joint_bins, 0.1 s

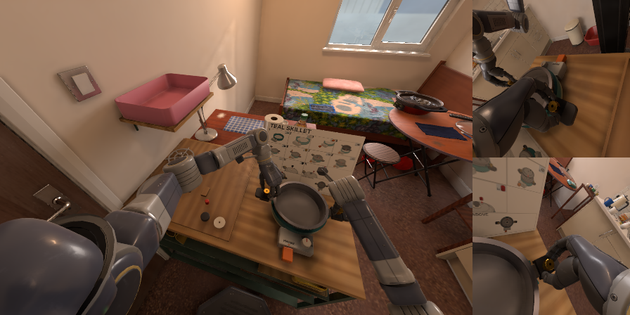R joints 42 40 -66 96 0 -104 74, 516 -271 103, -1 -1 -100, 60 -80 0, 31, tips 15 23 124, 24 70 126, 6 70 126, -10 40 59, -21 40 54. L joints 7 69 -69 42 97 -92 -97, 521 13 103, 0 0 -100, 63 78 0, 31, tips 15 -24 124, 24 -70 125, 6 -70 125, -10 -43 59, -22 -41 54. Torso joints 609. Base. Camera 114 23 674, 69 21 -69, 30 -96 0

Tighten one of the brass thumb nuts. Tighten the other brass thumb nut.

149 127 119 136 145 151 92 84 128 128 128 127 128 128 128 128 128 128 128 129 128 128 128 145 121 122 156 121 152 170 87 128 128 128 128 128 128 128 128 128 128 127 130 128 128 129 128 128 128 128
